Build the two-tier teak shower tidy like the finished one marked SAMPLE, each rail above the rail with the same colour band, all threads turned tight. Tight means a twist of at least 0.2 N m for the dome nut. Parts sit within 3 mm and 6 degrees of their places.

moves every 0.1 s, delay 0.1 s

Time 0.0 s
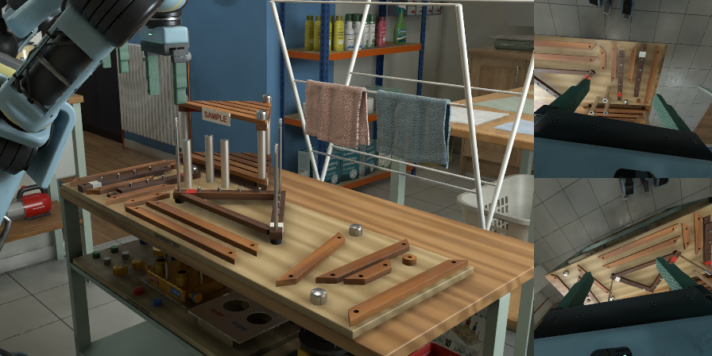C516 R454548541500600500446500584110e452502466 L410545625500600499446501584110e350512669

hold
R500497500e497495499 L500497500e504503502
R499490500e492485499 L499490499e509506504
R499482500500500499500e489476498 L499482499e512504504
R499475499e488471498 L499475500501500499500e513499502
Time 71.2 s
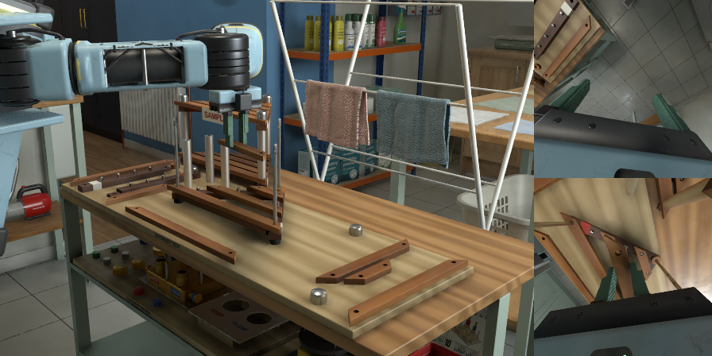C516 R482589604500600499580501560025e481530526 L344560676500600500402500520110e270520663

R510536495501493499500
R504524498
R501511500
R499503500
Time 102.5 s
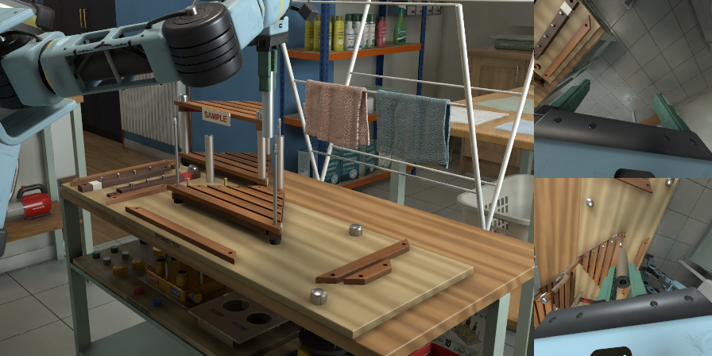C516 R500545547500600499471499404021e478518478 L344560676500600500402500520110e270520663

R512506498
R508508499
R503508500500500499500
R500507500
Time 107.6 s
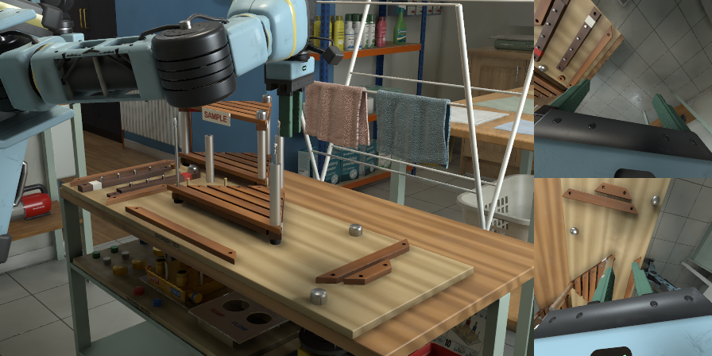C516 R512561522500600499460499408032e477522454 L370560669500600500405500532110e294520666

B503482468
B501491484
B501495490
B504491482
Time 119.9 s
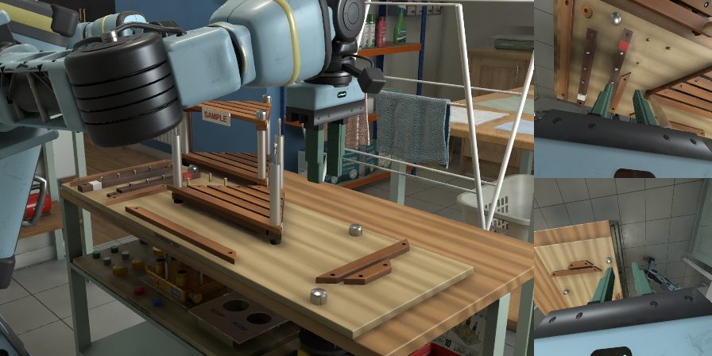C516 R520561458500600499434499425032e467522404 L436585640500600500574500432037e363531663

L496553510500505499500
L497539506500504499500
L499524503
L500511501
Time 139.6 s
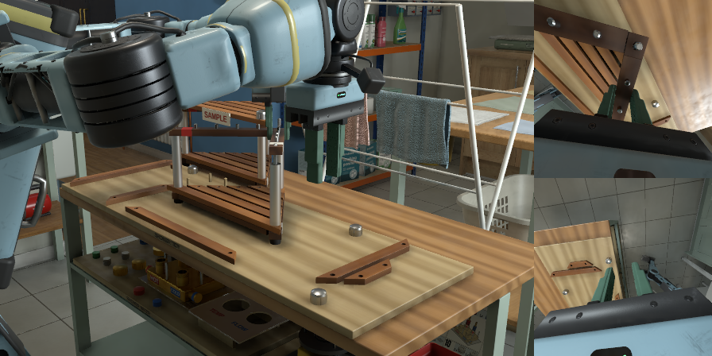C516 R520561458500600499434499425032e467522404 L506578587500600499600500497025e434526615

hold
L500499500503500500500
L500492500505500500500
L500487500505500500500
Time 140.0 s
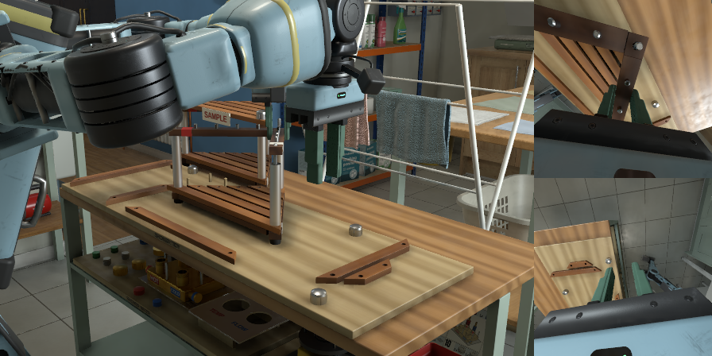C516 R520561458500600499434499425032e467522404 L506578587500600500600500496025e435526615

L500487500504500500500
L500493500
hold
hold
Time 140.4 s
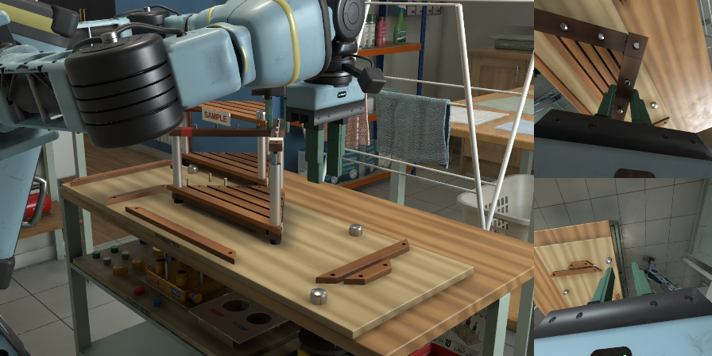C516 R520561458500600499434499425032e467522404 L506574587500600506600500496025e435523613

hold
hold
L500507501
L500513501
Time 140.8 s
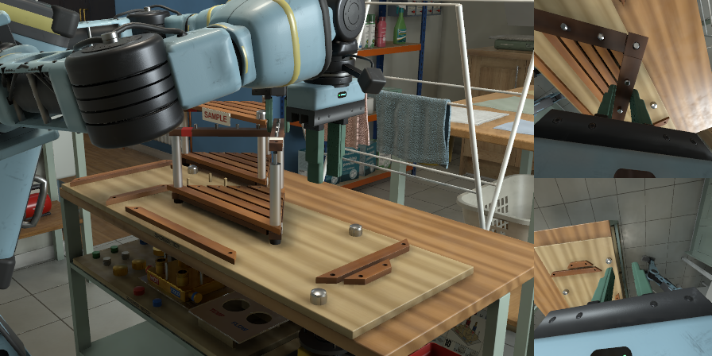C516 R520561458500600499434499425032e467522404 L506574587500600506600500496025e435523613

L501511500
L501504499
L501503499
L501506499500499500500
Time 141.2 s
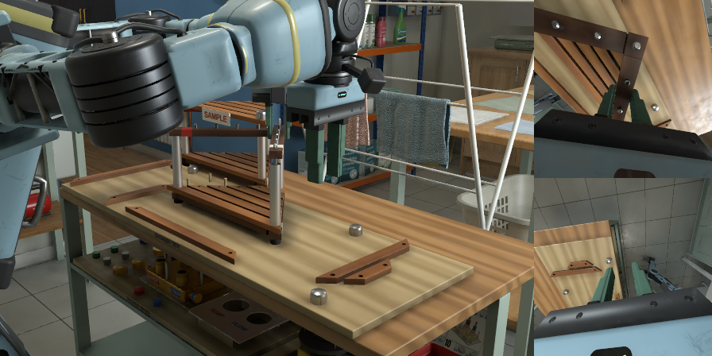C516 R520561458500600499434499425032e467522404 L506578587500600506600500496025e435525613

L500506500
L500504501
hold
hold
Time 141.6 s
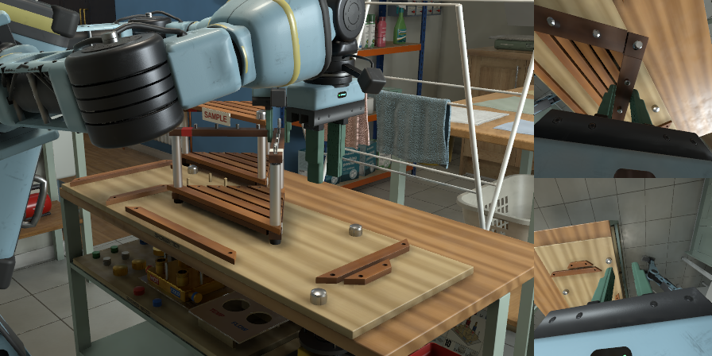C516 R520561458500600499434499425032e467522404 L506580587500600506600500496025e435526613

L500501500500500500510
hold
hold
hold
hold
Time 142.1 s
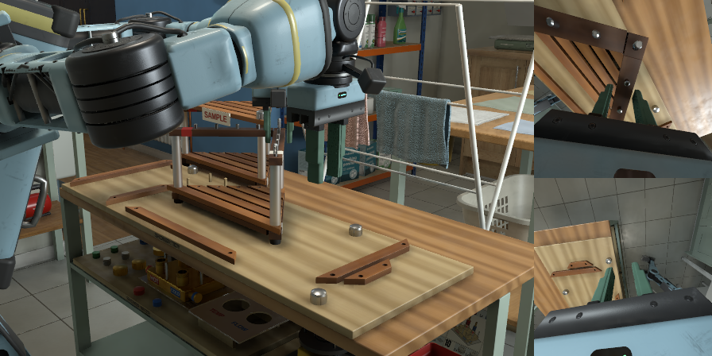C516 R520561458500600499434499425032e467522404 L506580587500600506600500496035e435526613

hold
L500487501499497500500e501490499
L500474501499492500500
L498468501500482500500
L493472501499473501500
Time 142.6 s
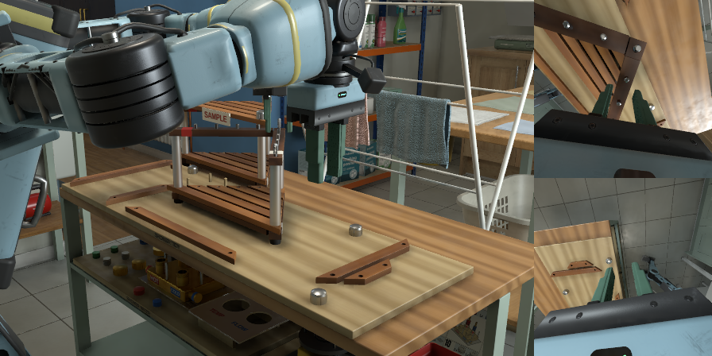C516 R520561458500600499434499425032e467522404 L506573588499600505600500505035e435523613

L480478506499469500500
L465487513499469500500e480491538
L452495517499469500500e470494548
L445499519499469500500e464498550
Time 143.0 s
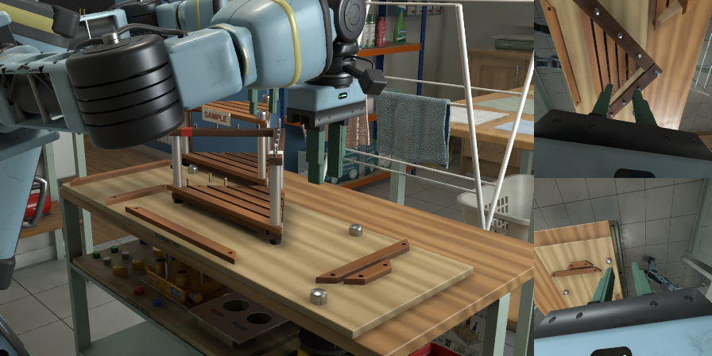C516 R521561458500600499434499425032e467522404 L495564591497600503587501550035e430518621

L440499521499468500500e458499549
L437500522499466501500e452499547
L436500522499466500500
L436501521499466500500
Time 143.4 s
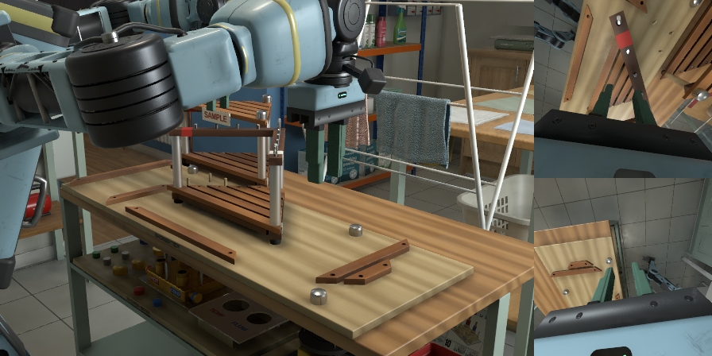C516 R520561458500600499434499425032e467522404 L469564600496600501553501585035e412517643

L436500522499466500500
L436500522499466500500
L437504522499465500500e435505523
L438511522500464501500e434507517
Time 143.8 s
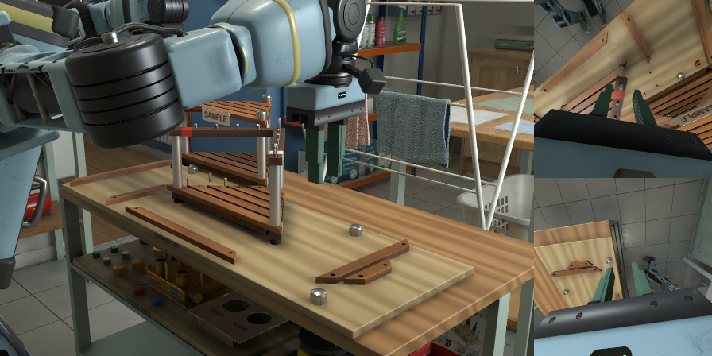C516 R520561458500600499434499425032e467522404 L441564610498600499504501600035e387518658

L446527518500466501500e440514511
L458544514500468500500
L474557509500473500500
L488563503500479500500
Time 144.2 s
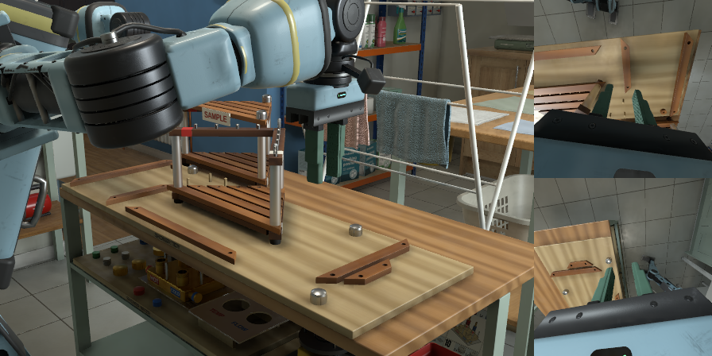C516 R520561458500600499434499425032e467522404 L420579617499600498454501589035e360524663

L497562500501484500500
L499558500501487500500e506515500
L499544500500491499500
L500529500500495499500
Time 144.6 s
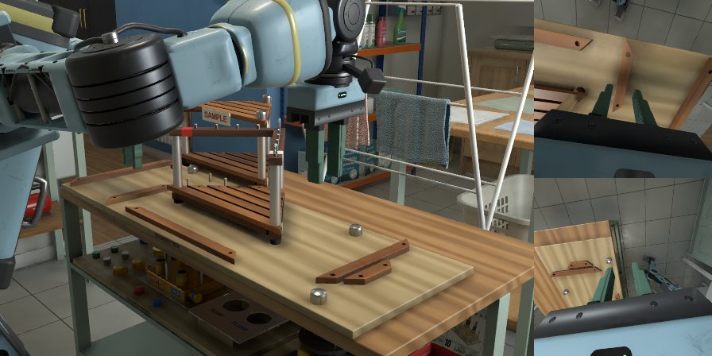C516 R521561458500600499434499425032e467522404 L419605618499600498435500576035e358533663

L500515499
hold
hold
L500500500
hold
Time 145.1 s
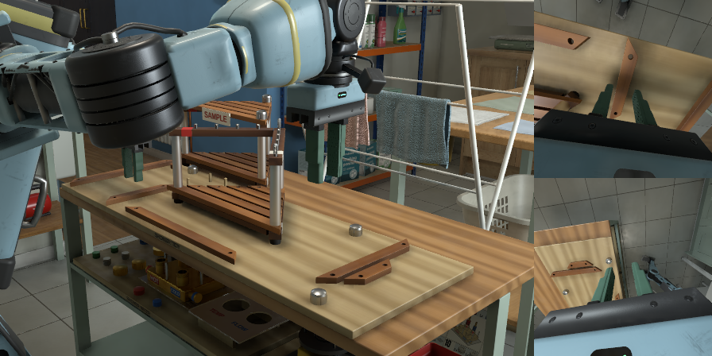C516 R520561458500600499434499425032e467522404 L419610617500600498433501574035e359536663

hold
L501513502501500500500
L501525503501500499500
L500527501
L500521500
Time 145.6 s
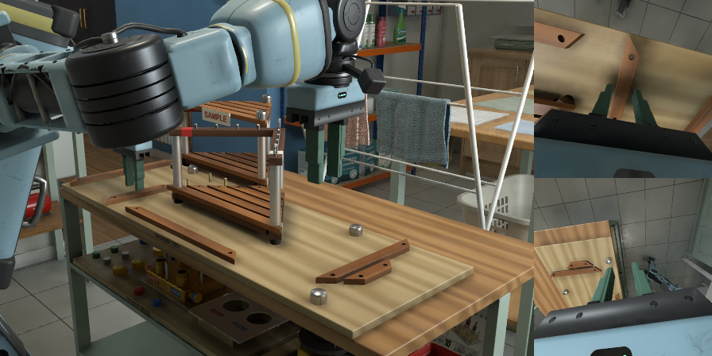C516 R520561458500600499434499425032e467522404 L419617618500600499433501574035e360538663

L500512500
hold
hold
L500500500500500500465
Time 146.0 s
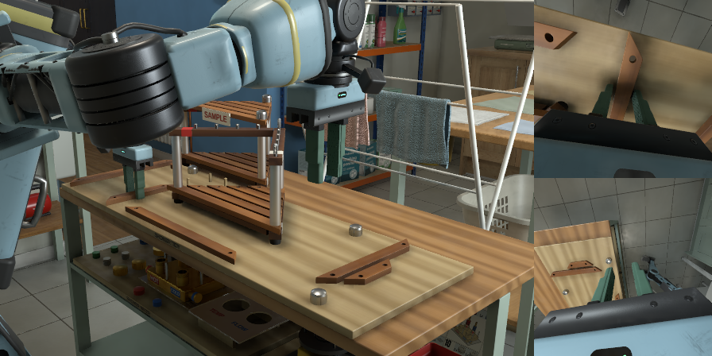C516 R520561458500600499434499425032e467522404 L419621618500600499433501574035e361540663

hold
hold
hold
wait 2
L501488500
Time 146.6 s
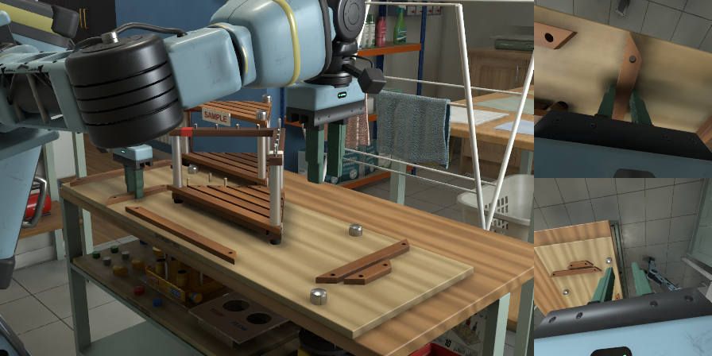C516 R520561458500600499434499425032e467522404 L419621618500600499433501574025e361540663

L502473499500502500500
L507458498500505500500
L511447496500507501500e506480501
L514441495500509501500e510477501
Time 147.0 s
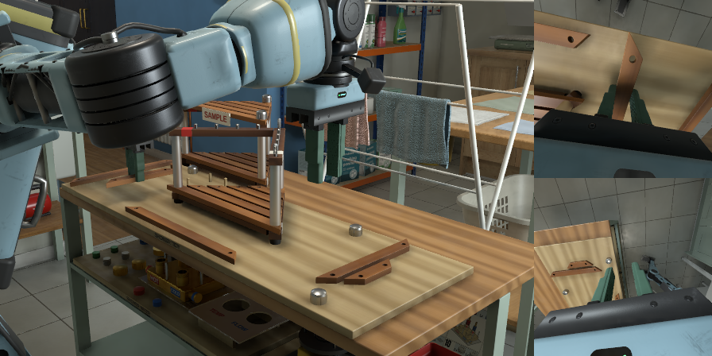C516 R520561458500600499434499425032e467522404 L421608617500600499437501577025e360537663

L515439495500510500500e513477499
L515438495500510500500
L516437495500510500500
L521440494500513501500
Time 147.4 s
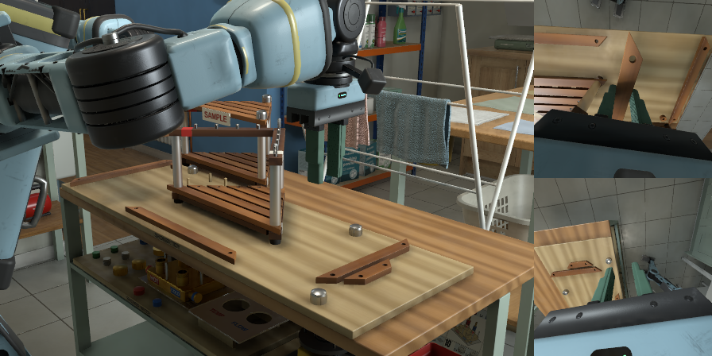C516 R520561458500600499434499425032e467522405 L427581615501600499449501586025e365527663

L528445492500517501500
L539455488500523500500e543476487
L549465485500528500500e549478483
L556479483501532500500
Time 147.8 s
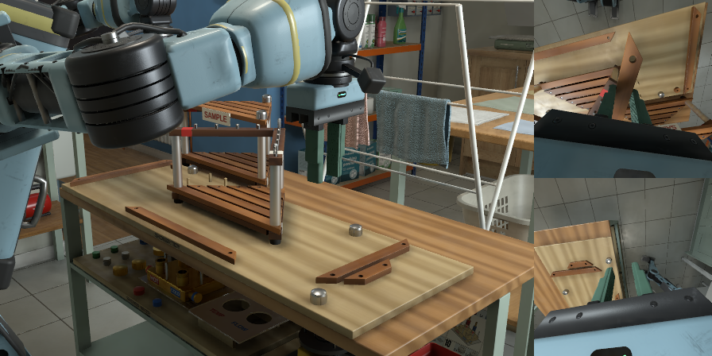C516 R520561459500600499434499425032e467522404 L441558611500600499477501597025e379517660

L560491482501534500500
L562498482500535499500
L562504482500535499500
L559514483500534499500e546506466
